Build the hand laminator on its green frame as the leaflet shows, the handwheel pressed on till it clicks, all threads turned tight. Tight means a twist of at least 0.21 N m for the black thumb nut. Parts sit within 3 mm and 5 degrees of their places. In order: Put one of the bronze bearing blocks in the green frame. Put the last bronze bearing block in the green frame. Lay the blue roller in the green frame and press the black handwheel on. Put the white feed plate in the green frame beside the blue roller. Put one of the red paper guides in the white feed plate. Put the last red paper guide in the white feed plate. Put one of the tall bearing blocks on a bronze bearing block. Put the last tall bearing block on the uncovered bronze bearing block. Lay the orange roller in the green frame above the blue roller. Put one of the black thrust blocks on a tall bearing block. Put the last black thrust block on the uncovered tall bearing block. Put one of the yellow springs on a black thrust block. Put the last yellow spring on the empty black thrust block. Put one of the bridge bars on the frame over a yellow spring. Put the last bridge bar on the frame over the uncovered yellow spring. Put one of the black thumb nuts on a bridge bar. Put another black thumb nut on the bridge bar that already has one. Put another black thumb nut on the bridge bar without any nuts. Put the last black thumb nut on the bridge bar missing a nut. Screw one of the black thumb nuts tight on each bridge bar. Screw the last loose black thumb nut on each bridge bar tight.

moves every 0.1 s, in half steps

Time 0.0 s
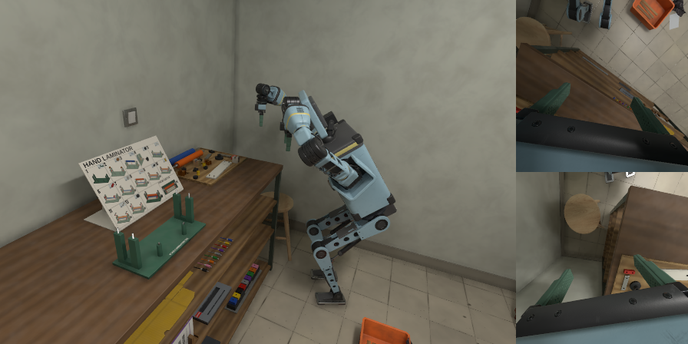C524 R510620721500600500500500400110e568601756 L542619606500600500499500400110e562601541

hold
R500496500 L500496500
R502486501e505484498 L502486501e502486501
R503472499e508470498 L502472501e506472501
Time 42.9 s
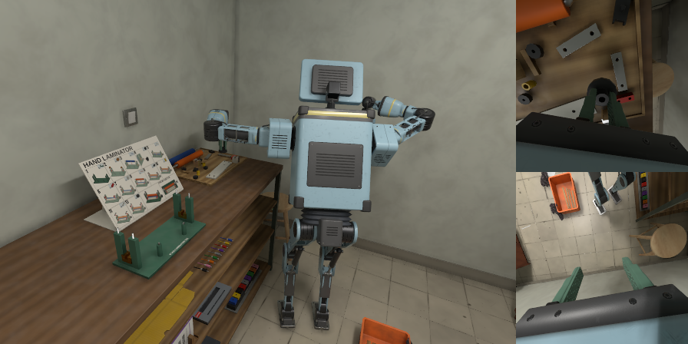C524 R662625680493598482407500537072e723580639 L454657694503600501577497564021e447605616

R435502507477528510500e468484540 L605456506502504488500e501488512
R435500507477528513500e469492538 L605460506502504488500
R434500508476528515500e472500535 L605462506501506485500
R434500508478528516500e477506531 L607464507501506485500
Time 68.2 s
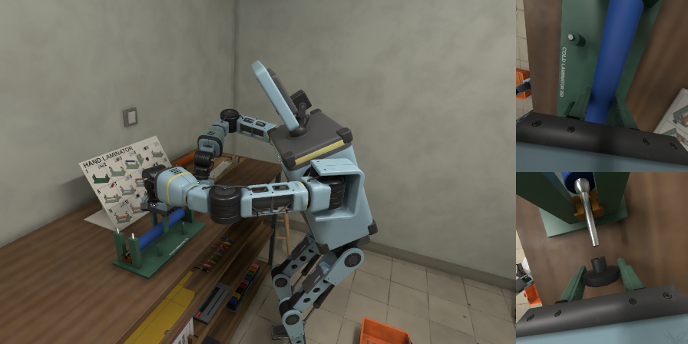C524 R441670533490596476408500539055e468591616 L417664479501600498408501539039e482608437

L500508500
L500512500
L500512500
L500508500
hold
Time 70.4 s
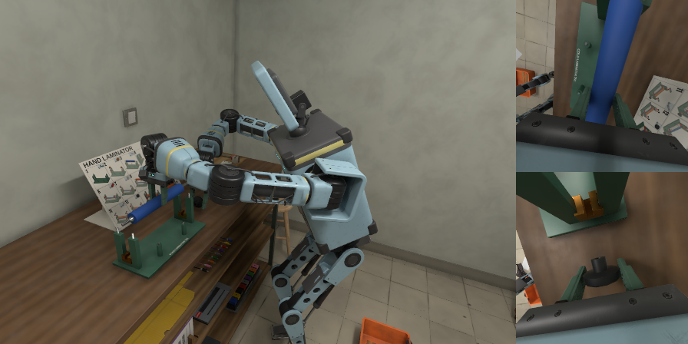C524 R441670533490596476408500539055e468591616 L418635480498600497408500539039e482593439

L499508497
L498522495501500498500
L497540496
L498552499
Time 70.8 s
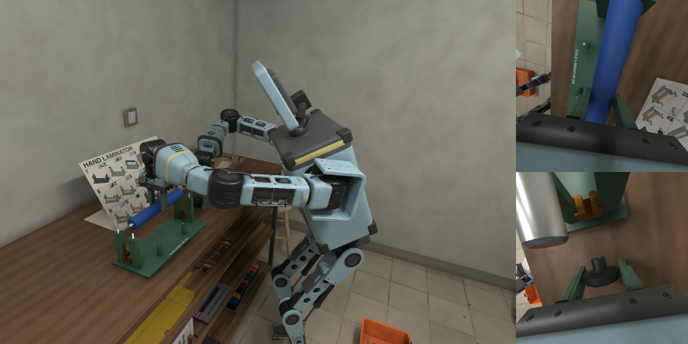C524 R441670533490596476408500539055e468591616 L417642479499600497408500539039e482595438

L500562500
L501564498
L503562499e501528494
L502556501e498524499
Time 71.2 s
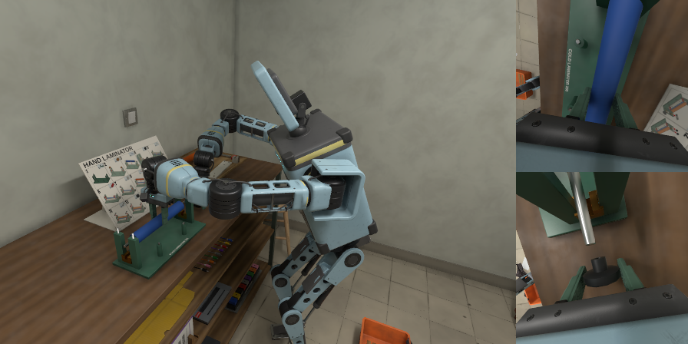C524 R441670533490596476408500539055e468591616 L417656479499600497408500539039e482603437

L501540503e500520500
L502526501e500514500
L502508501e500504500
hold
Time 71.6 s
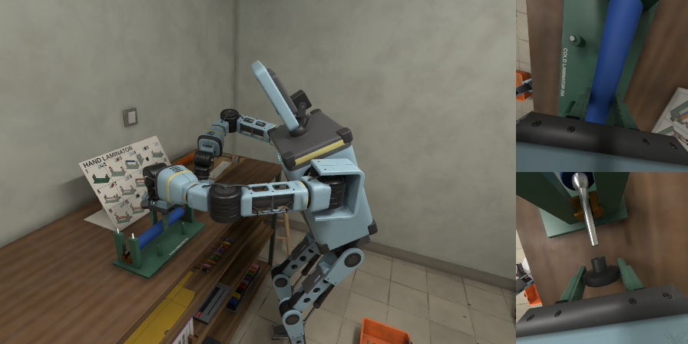C524 R441670533490596476408500539055e468591616 L417662479499600497408500539039e482606437

hold
L500496500
L500498500
L500502500
L500508500498500499500
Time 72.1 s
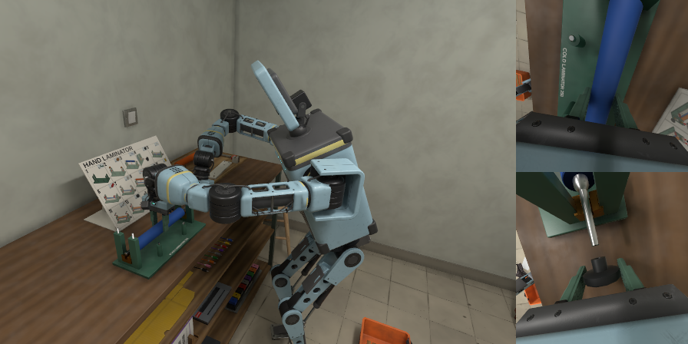C524 R441670533490596476408500539055e468591616 L417663479499600497408500539039e482607437

L500510500
L501510503
L502510501
L500514500
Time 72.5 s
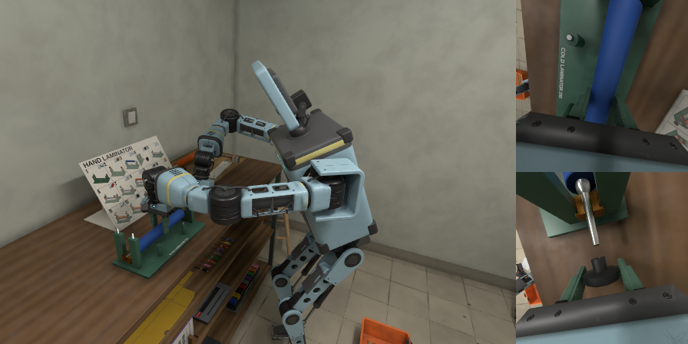C524 R441670533490596476408500539055e468591616 L417665479500600498408501539039e482608437

hold
L499508502
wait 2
L501492503
L501474503
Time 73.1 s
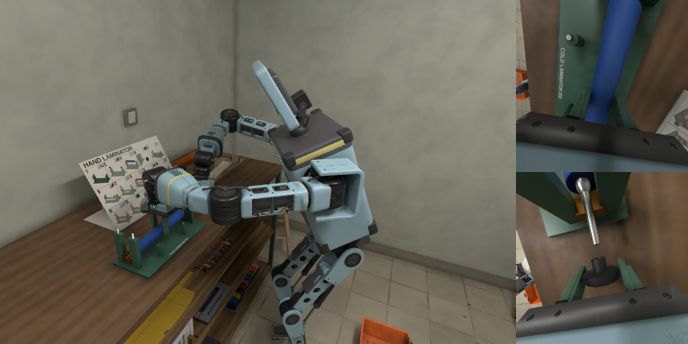C524 R441670533490596476408500539055e468591616 L417665479500600498408501539039e482608437

L501452503
L501440503
L502440501
L502442501e499466502
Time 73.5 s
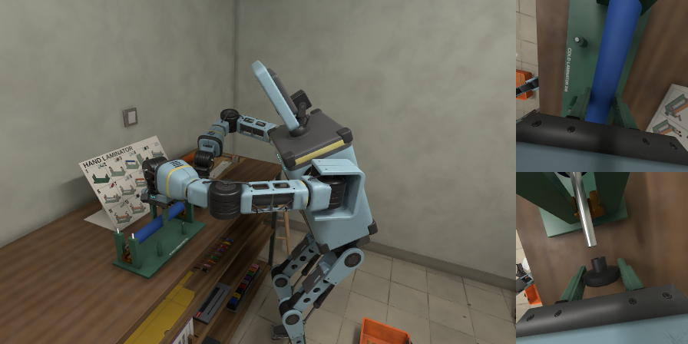C524 R441670533490596476408500539055e468591616 L417655480499600496408501539039e482603438

L499442502e500464504
L499440502e501468507
L501440503e501470507
L502444501e504470505
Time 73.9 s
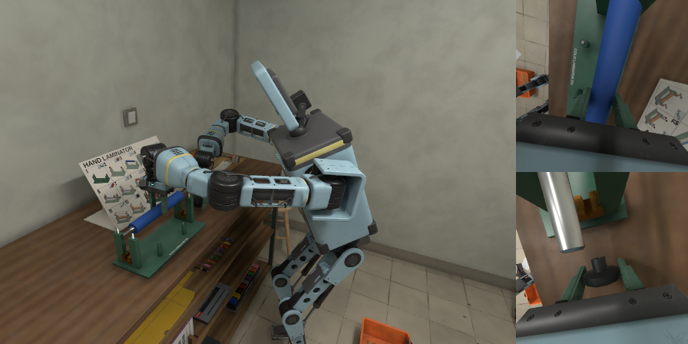C524 R441670533490596476408500539055e468591616 L417643480499600496408501539039e482597439

L502452501497498501500
L504460502496498503500
L501476503496500503500
hold
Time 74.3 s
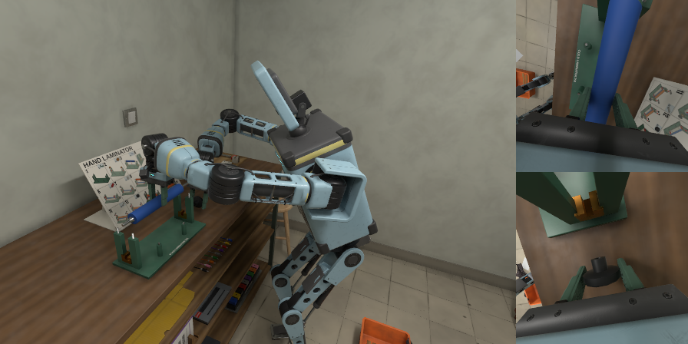C524 R441670533490596476408500539055e468591616 L418635480498600494408500539039e482592440

L502496501
hold
hold
L499508497503500499500
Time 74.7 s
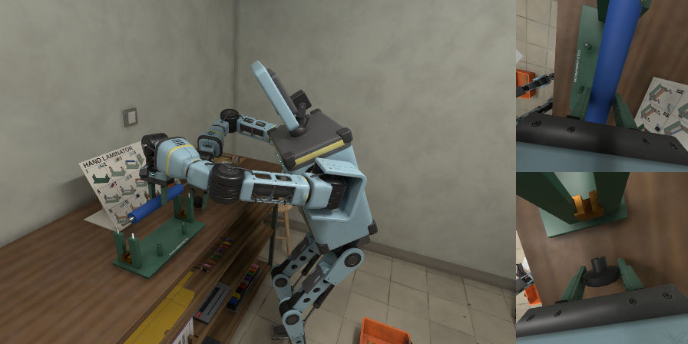C524 R441670533490596476408500539055e468591616 L418635480498600494408501539039e482592440

L498522495504500500500
L500540496
L501552498
L501562498
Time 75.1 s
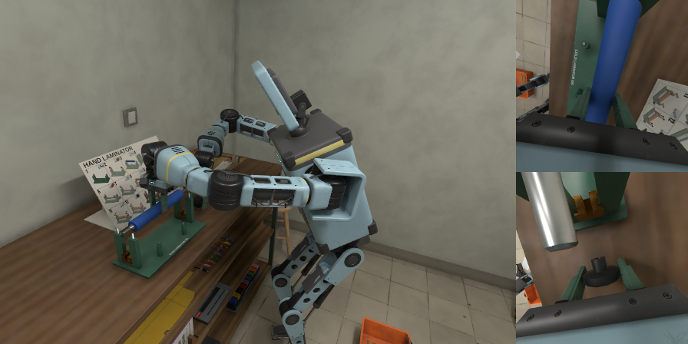C524 R441670533490596476408500539055e468591616 L417644479498600496408500539039e482597438

L500564500
L502562501e499528497
L502556501e498524499
L501540503e500518500
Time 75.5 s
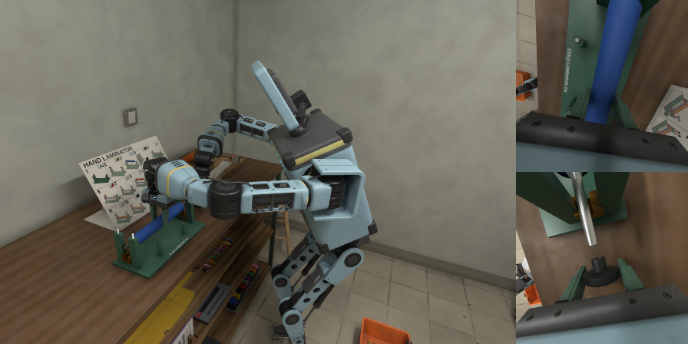C524 R441670533490596476408500539055e468591616 L417658479498600496408500539039e482604437

L502526501e500514500
L500508500e500504500
Le500502500
hold
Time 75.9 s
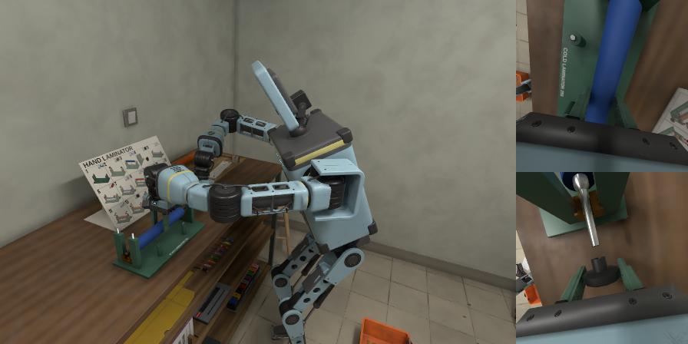C524 R441670533490596476408500539055e468591616 L417662479498600496408500539039e482606437

hold
L500502500498500499500
L500508500
L499512502498502499500
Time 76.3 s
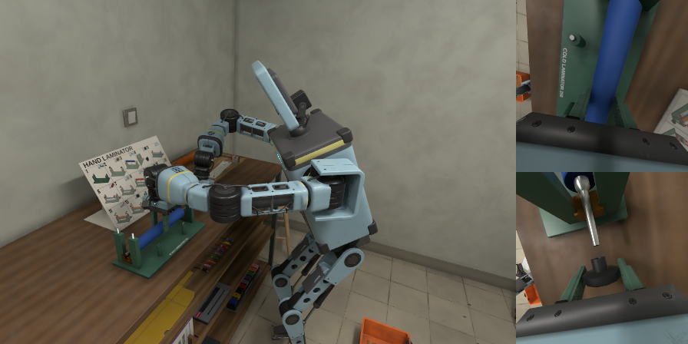C524 R441670533490596476408500539055e468591616 L417663479499600495408501539039e482607437

L500510500
L500510500
L502512501
L501510503
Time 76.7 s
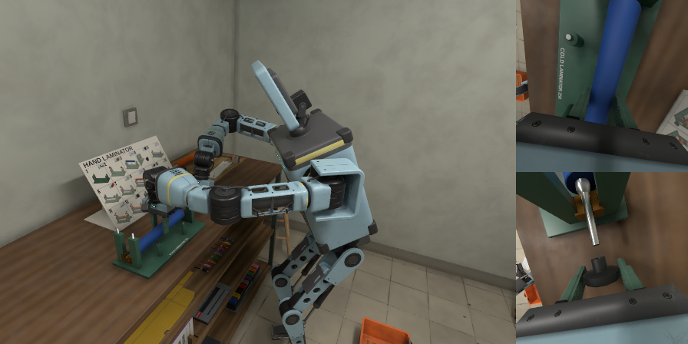C524 R441670533490596476408500539055e468591616 L417665479499600497408501540039e482608437

hold
hold
L501492503
L501474503
L501454503
